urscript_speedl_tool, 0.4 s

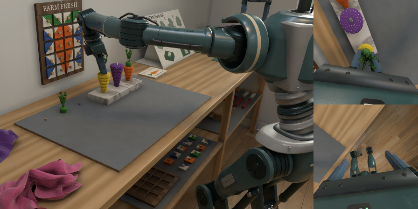R 440 223 1432, 0 100 0, 91 0 41, 110. L -190 424 1223, 24 96 12, 42 1 -91, 26. Base. Camera 1366, 3 42 91, 100 -6 0

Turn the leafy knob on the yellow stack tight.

speedl(in_tool([0.000, 0.000, 0.000, 0.00, 0.00, 0.00]), a=5) # right
rq_move(0) # right
speedl(in_tool([0.004, -0.006, 0.001, -0.58, 0.00, 2.11]), a=5) # left
rq_move(255) # left
set_base([0.000, 0.000, 0.000])
